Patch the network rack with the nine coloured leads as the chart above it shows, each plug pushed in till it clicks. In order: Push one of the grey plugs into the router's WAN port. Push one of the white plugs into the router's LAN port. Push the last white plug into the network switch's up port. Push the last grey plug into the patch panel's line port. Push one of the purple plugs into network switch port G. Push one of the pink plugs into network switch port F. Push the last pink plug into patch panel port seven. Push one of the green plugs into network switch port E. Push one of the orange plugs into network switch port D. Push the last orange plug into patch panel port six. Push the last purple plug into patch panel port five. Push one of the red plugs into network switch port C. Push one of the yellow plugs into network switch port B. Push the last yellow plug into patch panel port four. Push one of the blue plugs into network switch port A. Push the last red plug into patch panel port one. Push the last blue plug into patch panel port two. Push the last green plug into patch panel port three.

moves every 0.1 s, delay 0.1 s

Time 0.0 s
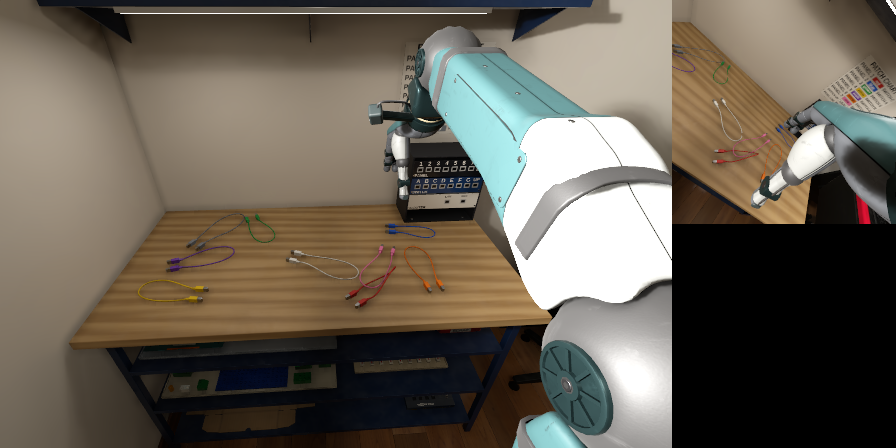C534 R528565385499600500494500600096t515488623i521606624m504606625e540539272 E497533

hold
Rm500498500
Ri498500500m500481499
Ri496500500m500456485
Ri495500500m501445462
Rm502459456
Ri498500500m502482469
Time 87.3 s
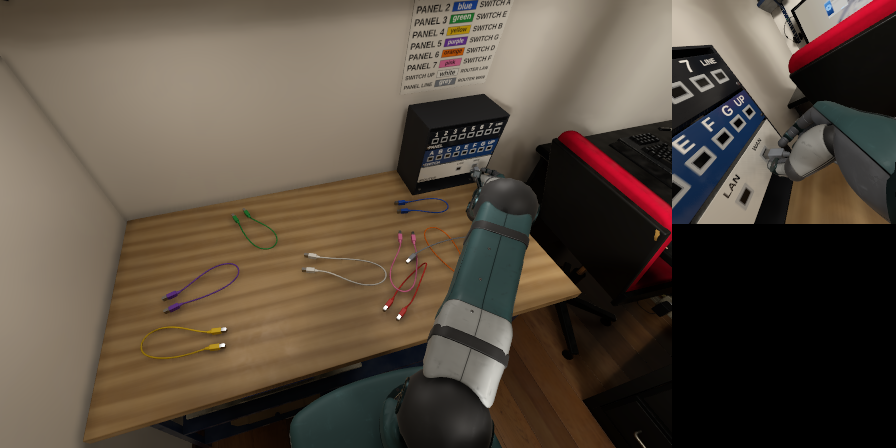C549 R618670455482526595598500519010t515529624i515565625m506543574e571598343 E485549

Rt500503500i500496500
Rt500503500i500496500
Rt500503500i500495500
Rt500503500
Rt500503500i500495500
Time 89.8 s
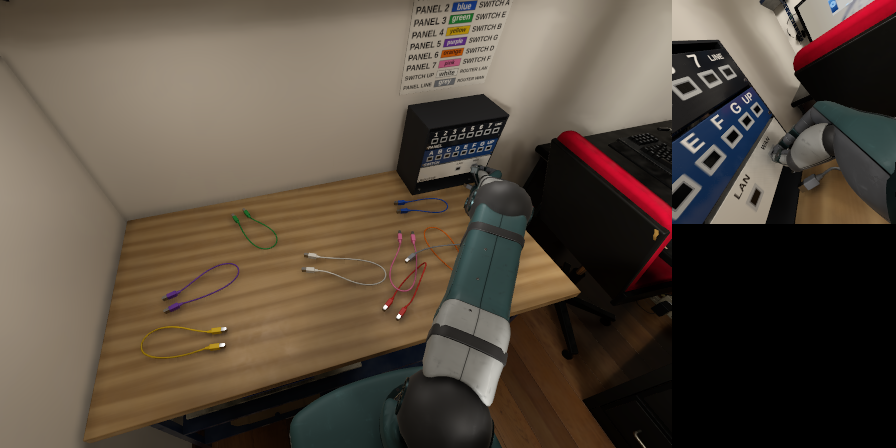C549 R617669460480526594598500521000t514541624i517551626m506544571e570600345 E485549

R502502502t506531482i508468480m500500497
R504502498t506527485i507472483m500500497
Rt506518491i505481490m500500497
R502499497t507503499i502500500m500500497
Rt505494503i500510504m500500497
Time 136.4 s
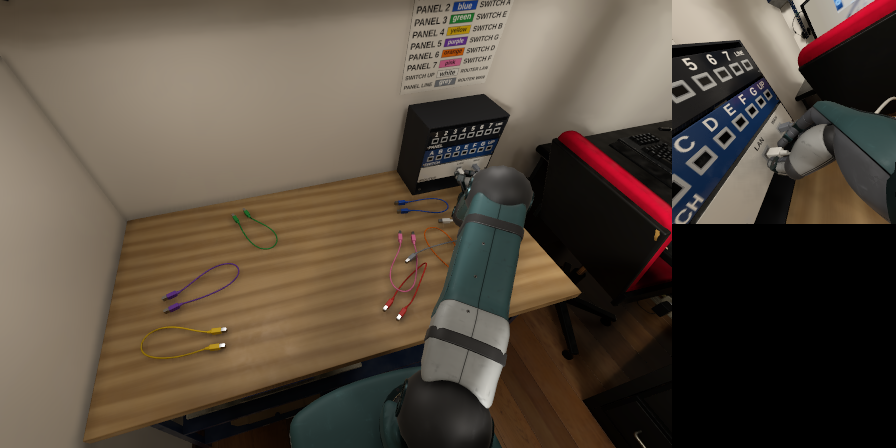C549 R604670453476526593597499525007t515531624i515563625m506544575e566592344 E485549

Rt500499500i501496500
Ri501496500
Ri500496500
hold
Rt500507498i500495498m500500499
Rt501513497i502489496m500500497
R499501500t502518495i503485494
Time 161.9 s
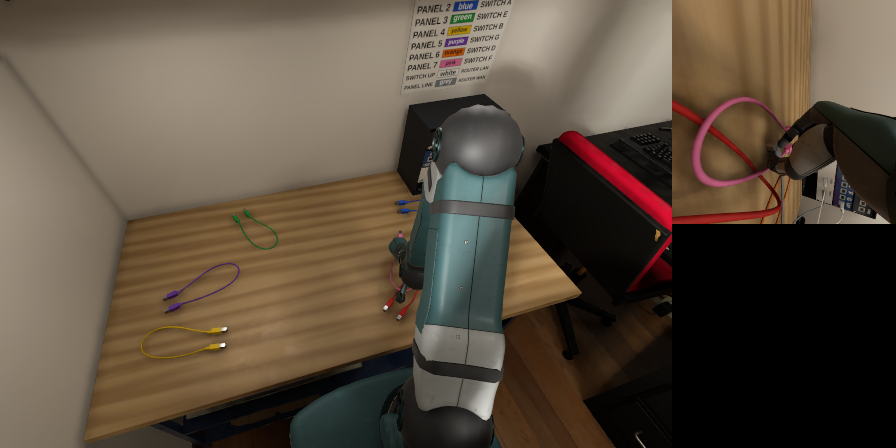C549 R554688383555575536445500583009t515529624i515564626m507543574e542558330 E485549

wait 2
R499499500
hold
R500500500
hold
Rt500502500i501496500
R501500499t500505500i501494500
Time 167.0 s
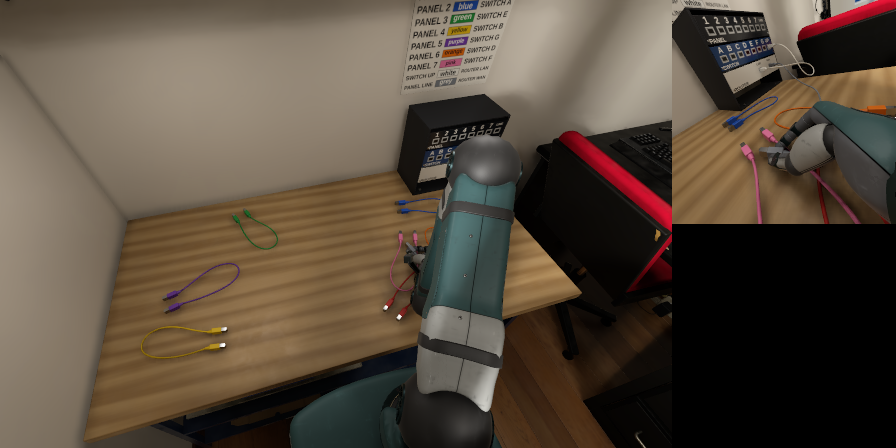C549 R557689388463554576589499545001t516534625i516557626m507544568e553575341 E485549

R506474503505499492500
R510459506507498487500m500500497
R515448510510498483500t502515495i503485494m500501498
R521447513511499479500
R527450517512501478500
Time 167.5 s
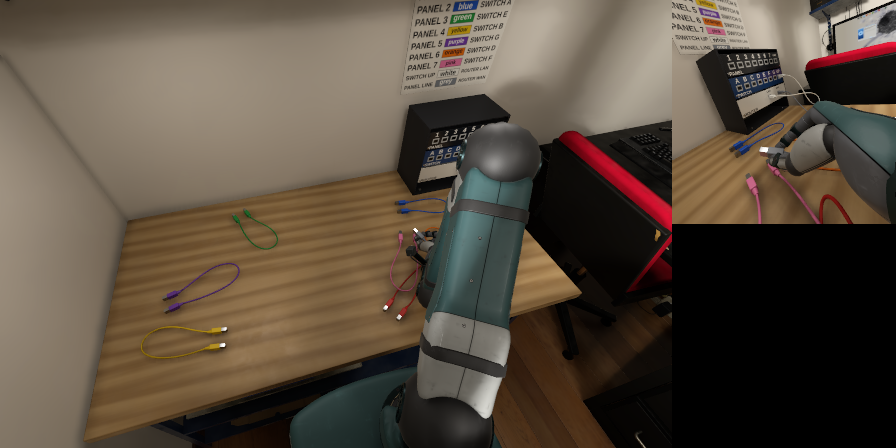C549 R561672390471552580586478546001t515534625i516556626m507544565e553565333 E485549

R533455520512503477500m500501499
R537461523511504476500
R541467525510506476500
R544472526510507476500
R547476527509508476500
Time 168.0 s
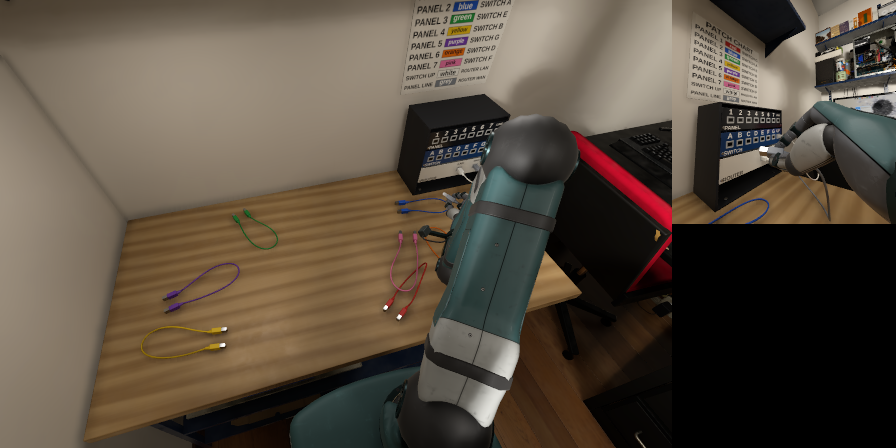C549 R580648402497542591568435532001t515534625i517556626m507545563e558560327 E485549

R548479528509509477500
R548481529509510477500
R548483530508510478500
R548484533508511478500
R546487535509511479500
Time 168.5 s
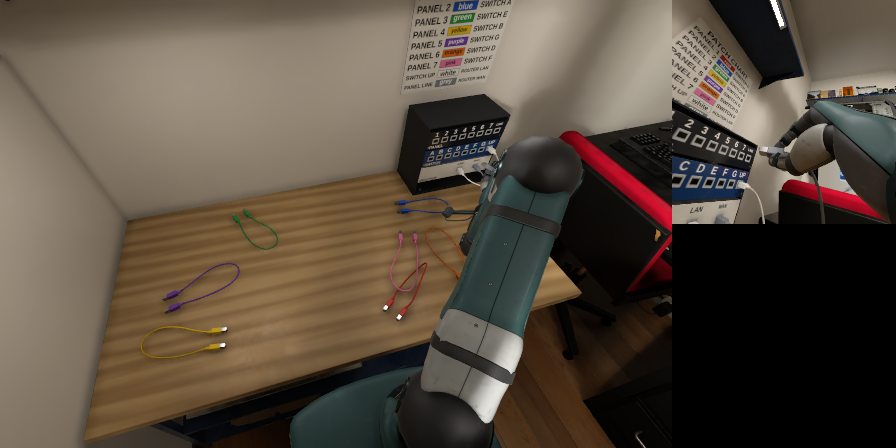C549 R607635419527521594536407510001t515534625i517555626m507545563e567571332 E485549

R539496541511508482500
R531505547511505486500
R519513549510501491500
R508517545509498494500
R500515535506497497500
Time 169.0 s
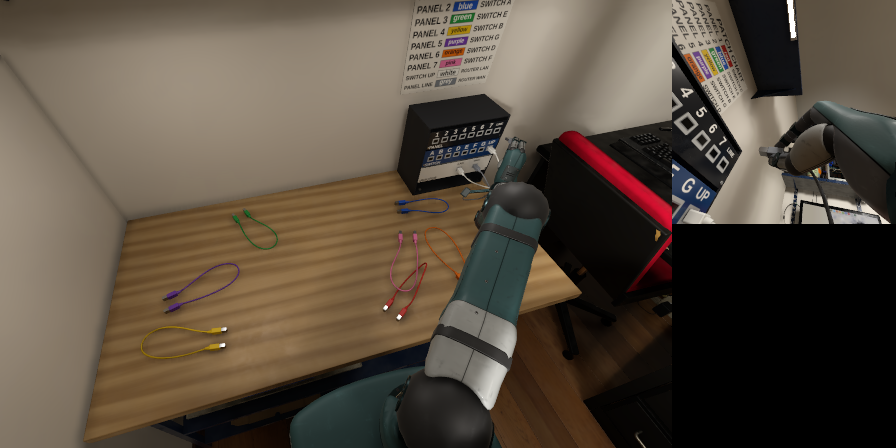C549 R626633443541493591507401489001t515534625i517555626m507545563e575602342 E485549

R497511525503498498500
R497506513
R498503504501499500500
hold
hold
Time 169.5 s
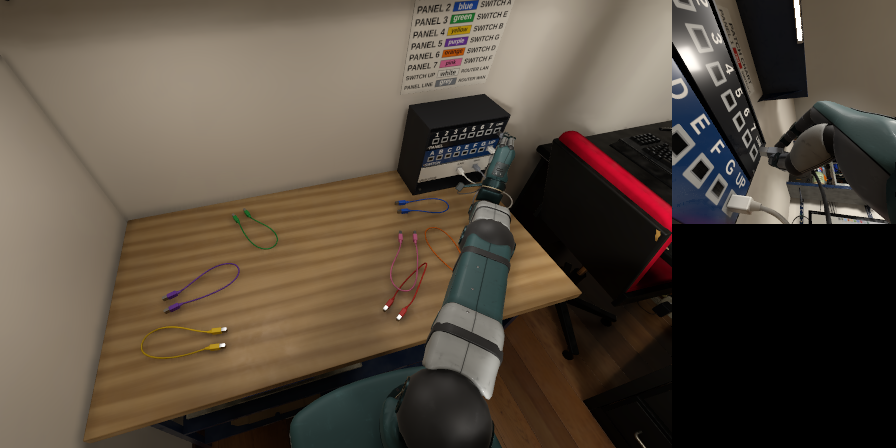C549 R626637454539485591503402482001t515534625i517555626m507545563e573625345 E485549

hold
hold
R499501500
hold
hold
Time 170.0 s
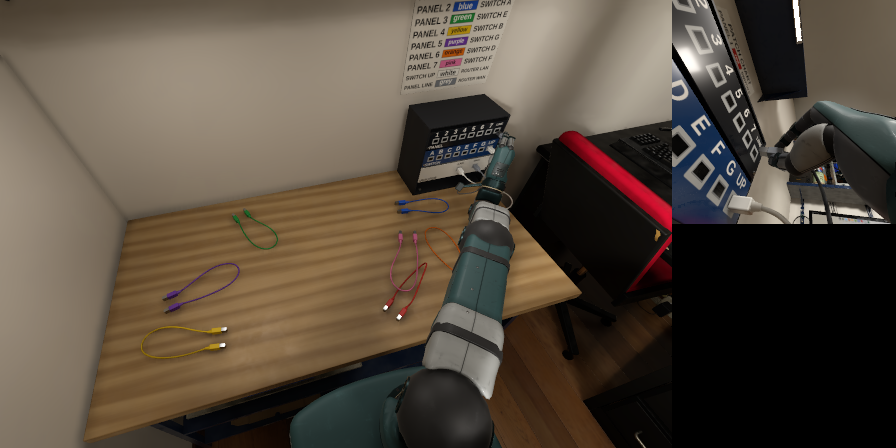C549 R626637454538485591503402482001t516534625i517555626m507545563e573625345 E485549

R500500501
hold
hold
hold
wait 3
R500499501497500501500
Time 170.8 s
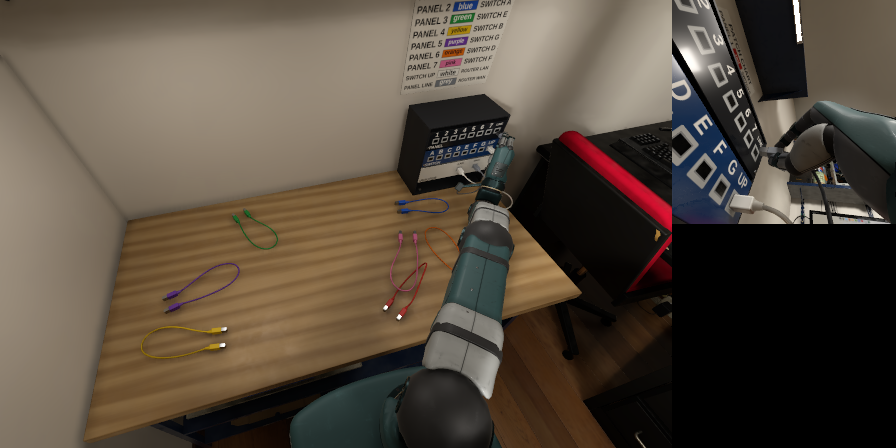C549 R626637455538485591503402482001t516534625i517555626m507545563e573626345 E485549

R499499504494501502500
R499498505494501501500
R499498505
R500499505
R500499504
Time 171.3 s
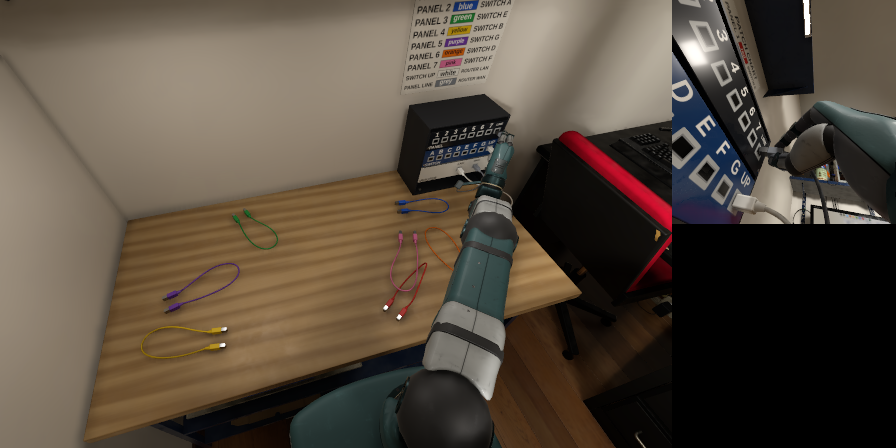C549 R626637456540491591505401489001t516534625i517555626m507545563e573620345 E485549

R501499503
R501497502
R502498502
R502498502
R501498502
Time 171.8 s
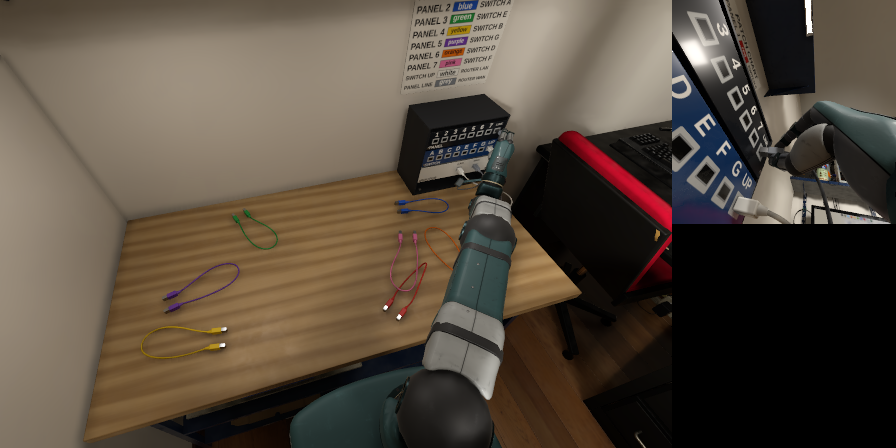C549 R626636458539492591505401489001t515534625i517555626m507545563e573622345 E485549

R499499502
hold
R498501502
R497501502500499500500
R495501503
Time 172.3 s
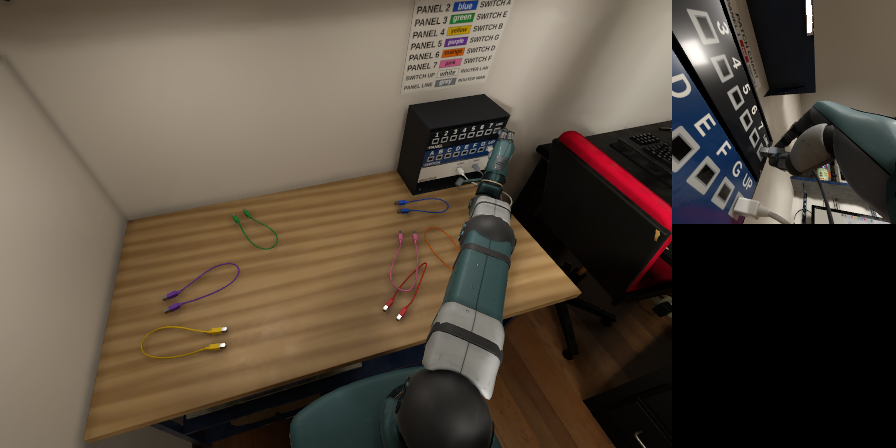C549 R626636458539492592505401489001t515534625i517556626m507545563e573622345 E485549

R495502503
R496502503
R496501503
hold
Rt505515496i502485495m500500499
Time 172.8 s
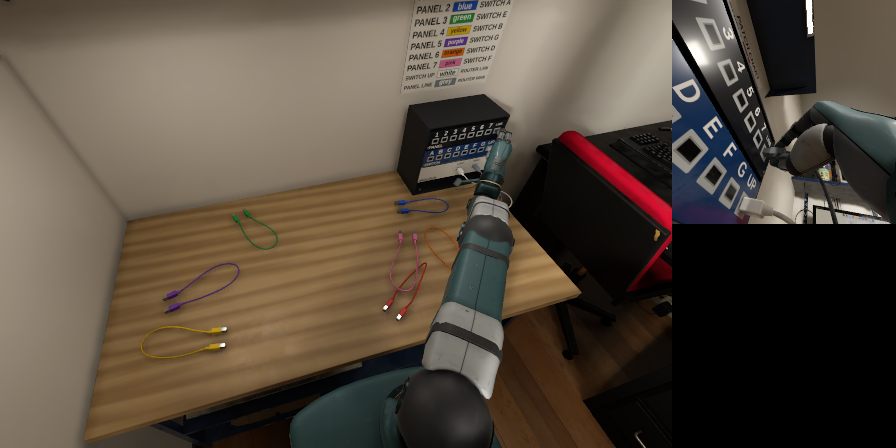C549 R625637459539492592505401489001t514535624i517556626m507545563e572623346 E485549

hold
hold
hold
hold
hold
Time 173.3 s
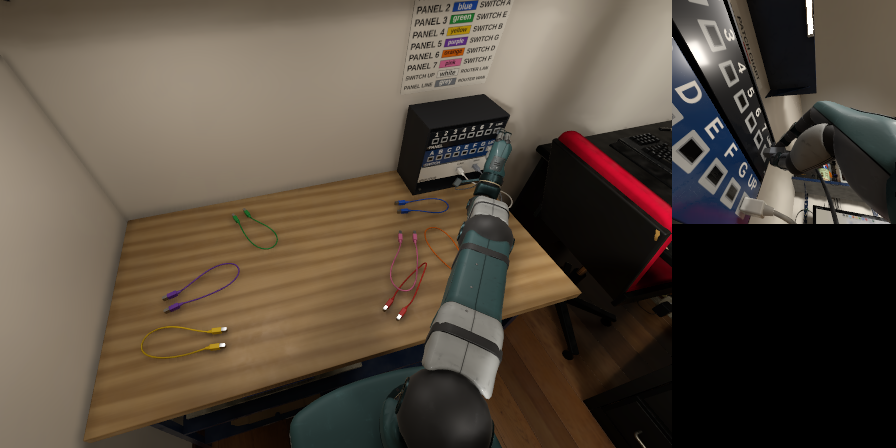C549 R625637459539492592505401489001t514536625i517557627m507545562e572623346 E485549

R499500501
R499500502
R499501504
R498501504
R497500504
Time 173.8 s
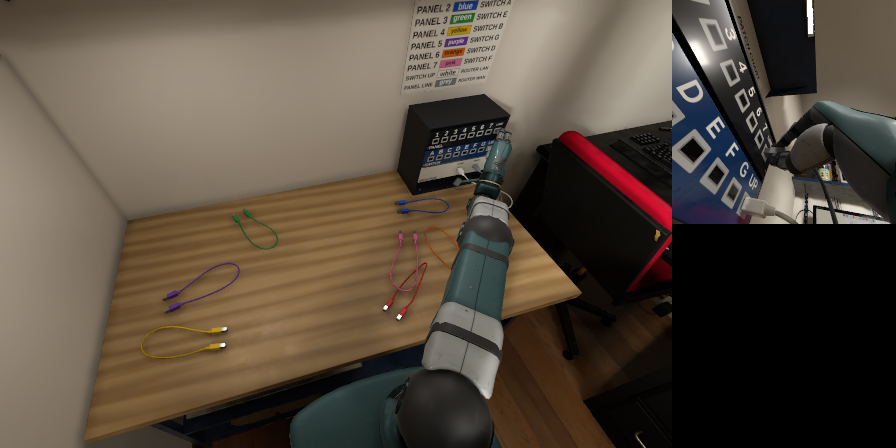C549 R625637459539492592505401489001t514535625i517556626m507545562e572623346 E485549

hold
hold
R499500502t505518493i502481492m500500501
R498500501t507528487i505471485m500499501
Rt508535483i508466481
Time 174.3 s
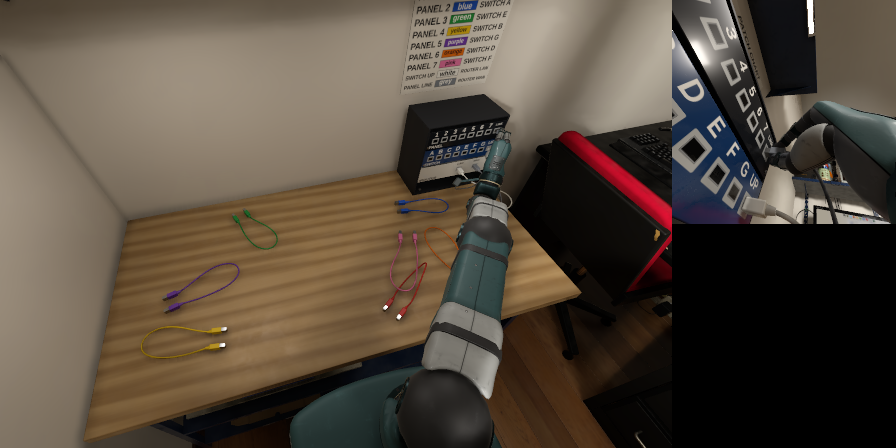C549 R625637459539492592505401489001t514535625i516556626m507545563e572624346 E485549

R499500501
Rt507535483
R499500503
R498501505
R497501506500499500500
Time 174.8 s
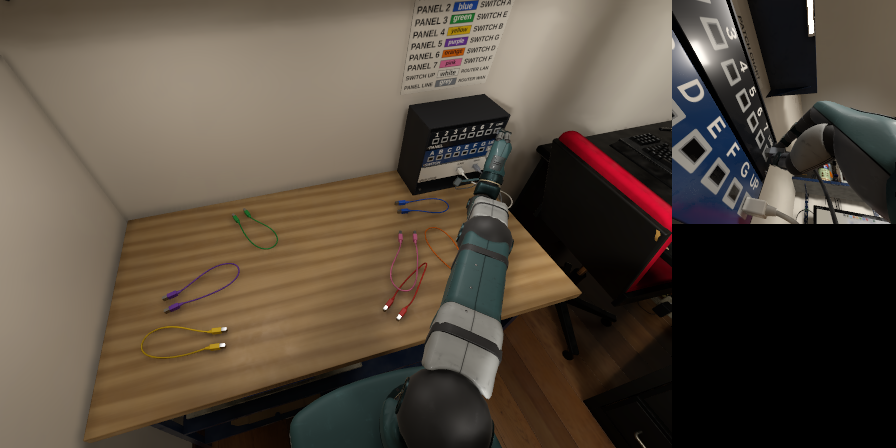C549 R625637459539492592505401489000t514536624i516555626m507545563e572624346 E485549

R496500507
R496500509
R495501510499499500500
R494500511t506534483i507465480m500501499
R494500511
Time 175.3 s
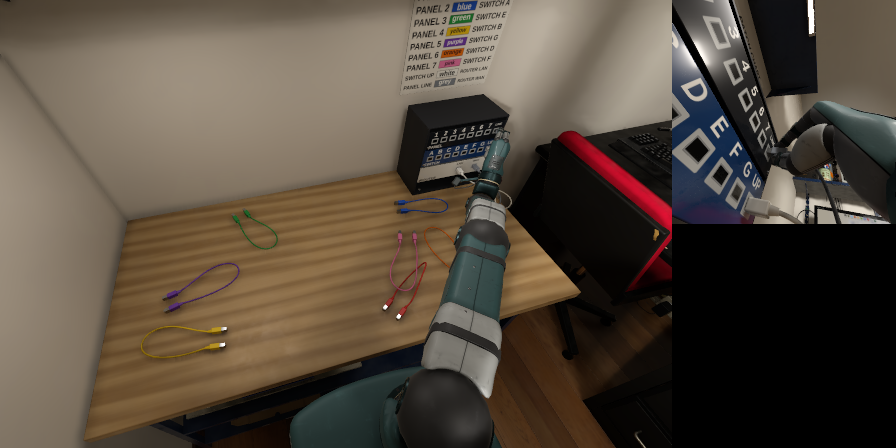C549 R624637461538492592505401489000t512537624i516556626m507545563e571626346 E485549

R494500510500499500500
R497500506
R499499502
hold
R498499503
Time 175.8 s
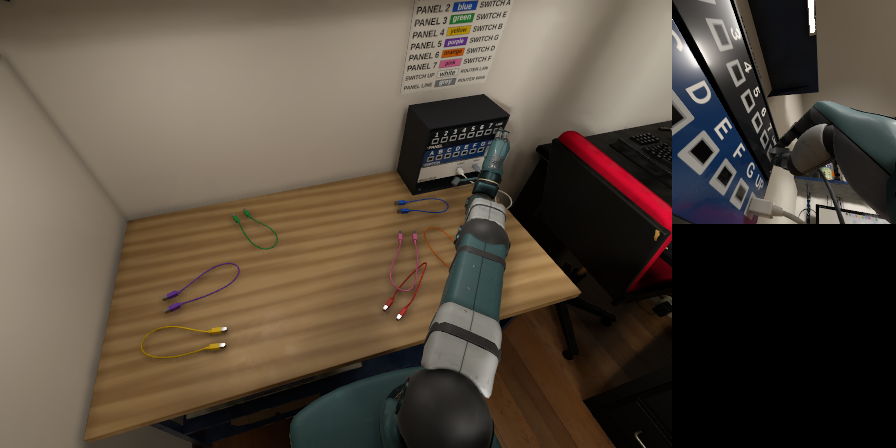C549 R624637461538492592506401489000t510538623i516556626m507546563e572625346 E485549

R498499503500500499500
hold
R498499503t507525490i505472487
R498500502t502509498i501490497
R498500502500500500500t500499500i500501500
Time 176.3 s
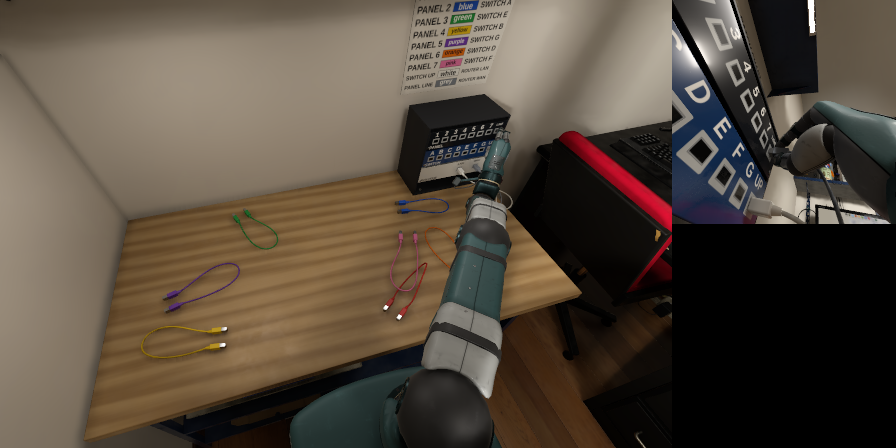C549 R624637460538492592506401489000t510537623i516557626m507546563e572625346 E485549

Rt500497500i500503500
R499500501499501499500t500495499i500504499
R500500496496505496500t503488500i499512498m500498504
R501499492493508494500t504489501i499510499m500497505
R501499493494506495500t504494501i499506500m500499505
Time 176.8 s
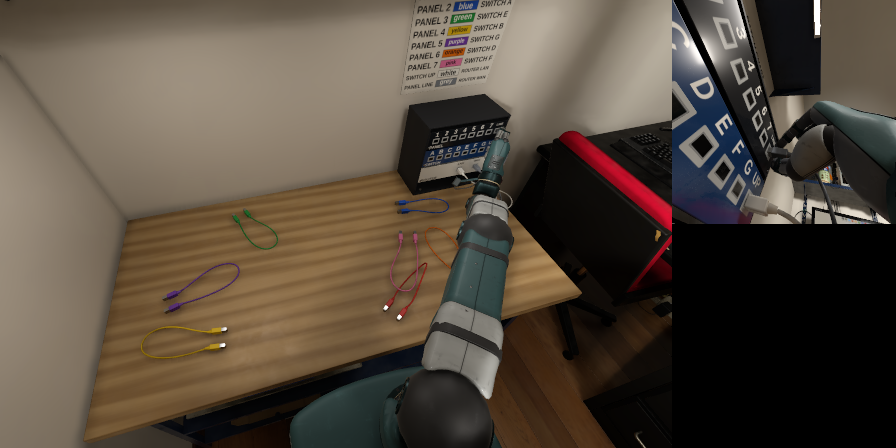C549 R624637459542494591501400493012t511528624i516565625m507544565e572622346 E485549

Rt503500500m499500506
Ri500499500m499500506
Rt501501500
hold
Rm500501502
hold
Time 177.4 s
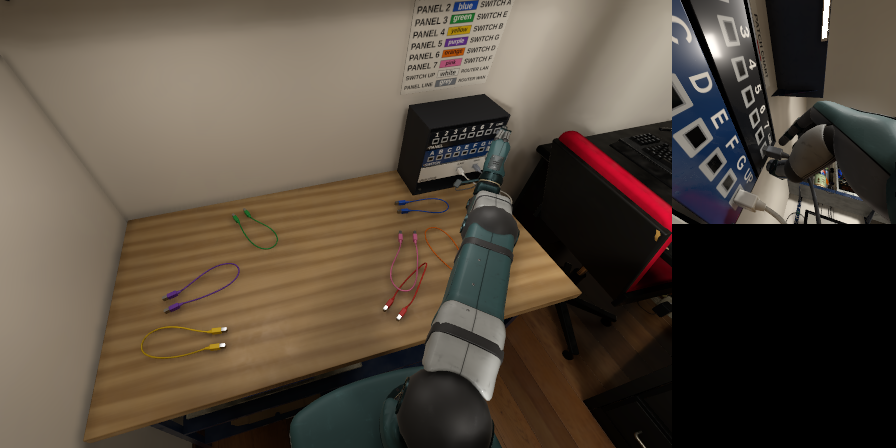C549 R625637458545496589498400497015t515526624i515569625m506543573e572617346 E485549

R500499500
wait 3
R500501500t500504500i500495500
R501501501
Rt500504500i500495500
Rt500504500i500495500
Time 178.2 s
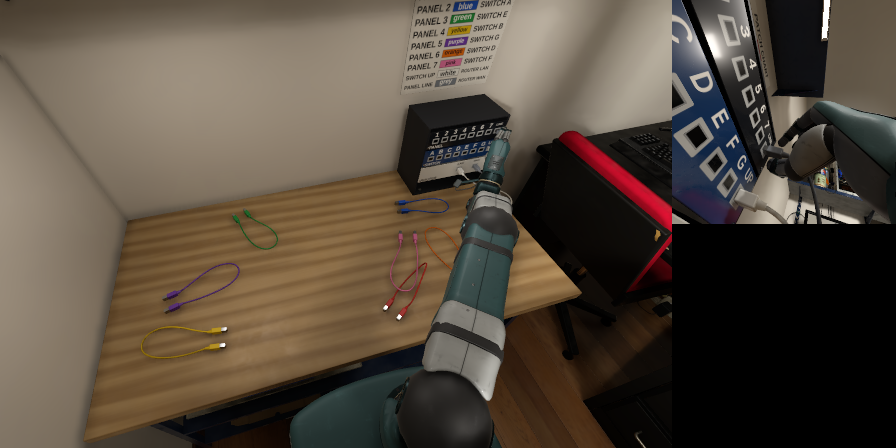C549 R625637458545496589498400497011t515528624i515565626m506544574e572617346 E485549

Ri500495500
Rt500503500i501494500
Rt500503500i501494500
Rt500504500i501494500
Rt500502500i500499499
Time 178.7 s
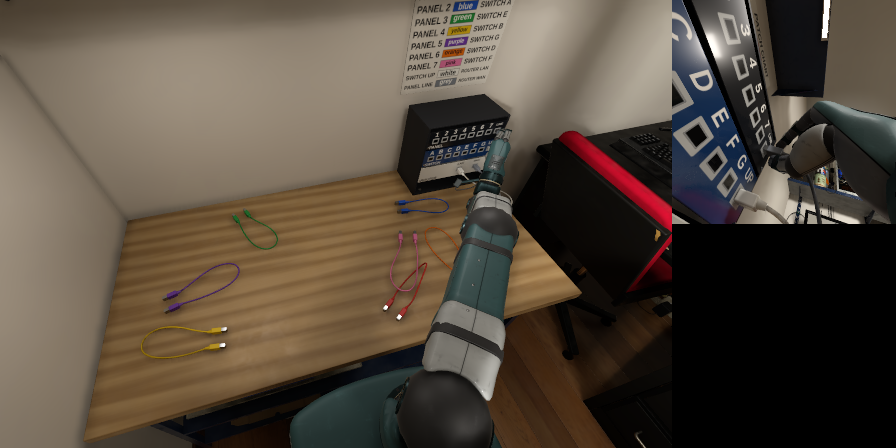C549 R625637458545496589498400497003t515533624i516558626m506544574e572617346 E485549

Rt501505498i501493497m500500499
Rt501510496i502488495m500500497
Rt502515495i503483494
Rt501514495i503484494m500500497
Rm500500497
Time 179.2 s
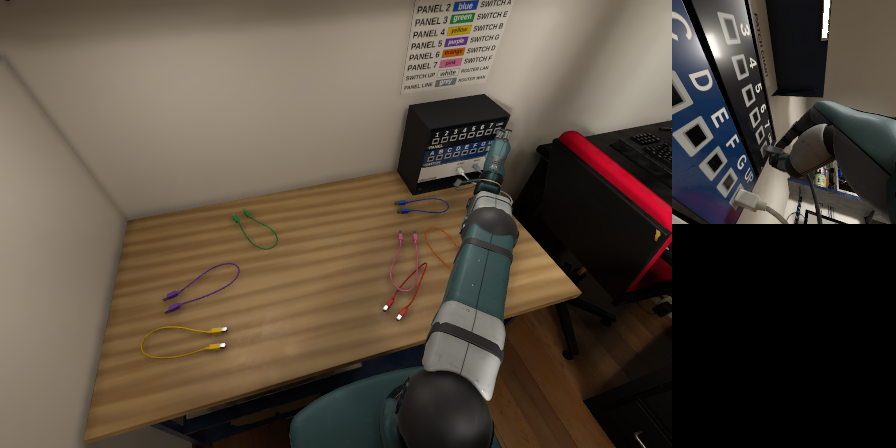C549 R625637458545496589498400497001t516534624i517556625m506544572e572617346 E485549

Rt501517494i502482492m500500497
R499501501t503527488i505472485m500500497
R498501501t504531486i507469483m500500497
Rt504531485i507468482m500500497
R499501501t504531485m500500497
R499501502m500500497
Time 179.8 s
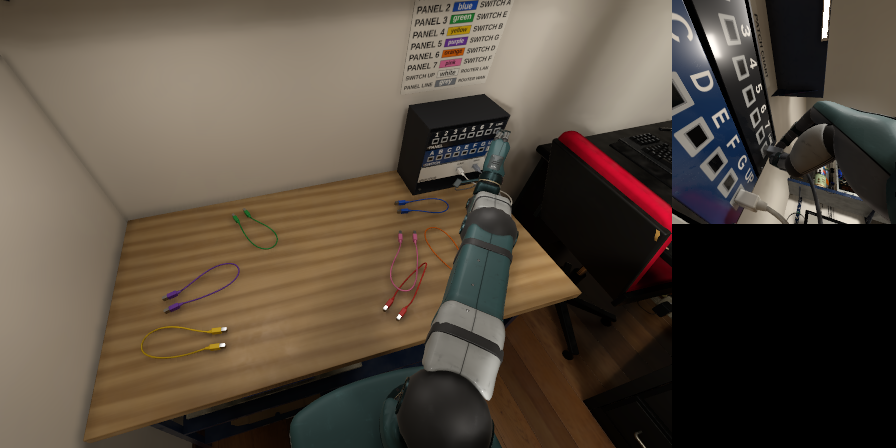C549 R625637458545496589498400497000t515535624i516556625m506544567e572618346 E485549

R498502503m500500497
R497502505500499500500
R497502507
R497502508
R496503509
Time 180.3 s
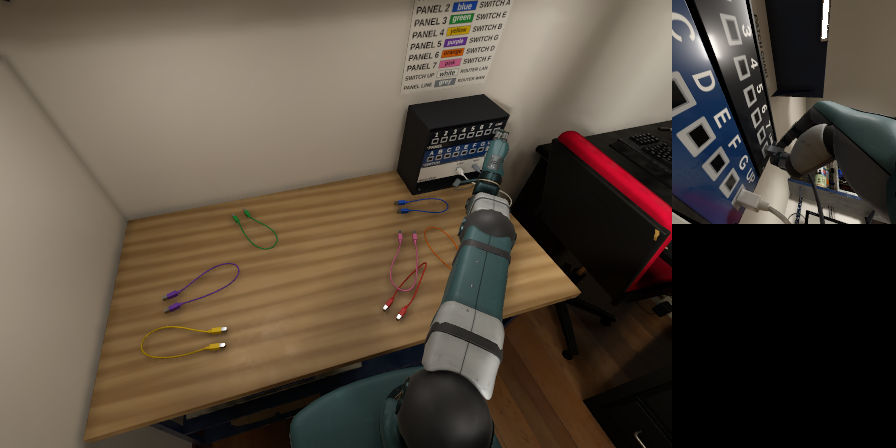C549 R624637460545496589498400496000t515536623i516556625m506544563e572619346 E485549

R495503509499499500500
R495503509
R496503508
R496503507
R498502504
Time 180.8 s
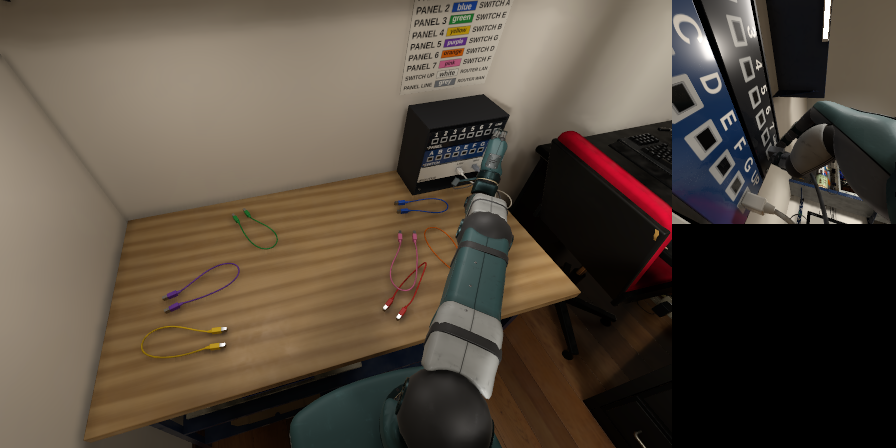C549 R624637461544496589498400496000t514537623i516557625m506544563e571621347 E485549

R500501501
R500501500
hold
R500501501500500500500
hold
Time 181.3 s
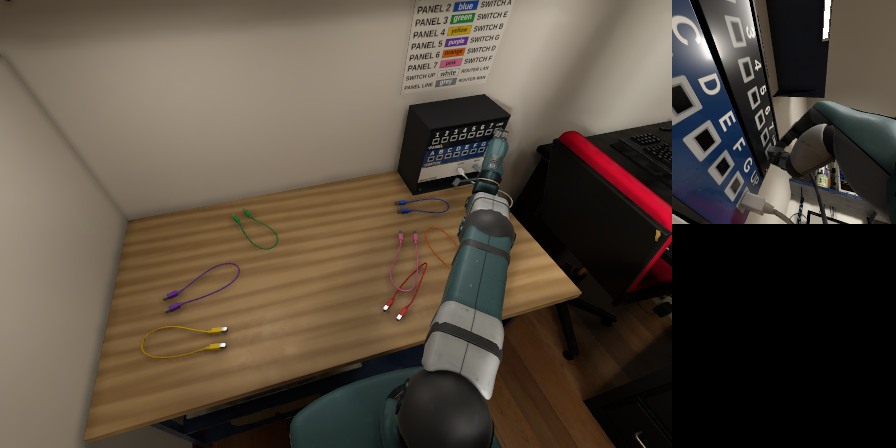C549 R624637460545496589498400496000t514536623i516556625m506544563e571619346 E485549

hold
R500500500
hold
hold
hold
